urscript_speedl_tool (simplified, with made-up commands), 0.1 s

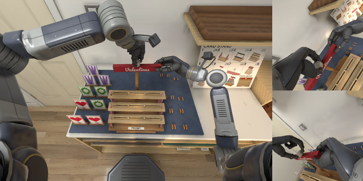R 98 375 401, -97 26 -2, -2 1 100, 18, tips 15 31 124, 21 63 126, 4 64 125, -12 64 122, -27 66 109. L 5 344 399, -1 100 -1, -41 -1 -91, 21, tips 16 -29 124, 23 -64 125, 6 -65 126, -9 -41 57, -21 -41 52. Base. Head 0 54. Camera 682, 0 82 58, 100 0 0

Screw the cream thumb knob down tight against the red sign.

right: speedl(in_tool([0.000, 0.003, 0.004, 0.00, 0.00, 0.00]), a=5)
right: rq_move(208)
right: set_thumb([0.000, 0.000, 0.000])
right: set_index([0.000, 0.000, 0.000])
right: set_middle([0.000, 0.000, 0.000])
right: set_ring([0.000, 0.000, 0.000])
right: set_little([0.000, 0.000, 0.000])
left: speedl(in_tool([0.000, 0.000, 0.000, -0.02, 0.00, 1.80]), a=5)
left: rq_move(240)
left: set_thumb([0.000, 0.000, 0.000])
left: set_index([0.000, 0.000, 0.000])
left: set_middle([0.000, 0.000, 0.000])
left: set_ring([0.000, 0.000, 0.000])
left: set_little([0.000, 0.000, 0.000])
set_base([0.000, 0.000, 0.00])
set_head([0.00, 0.00])
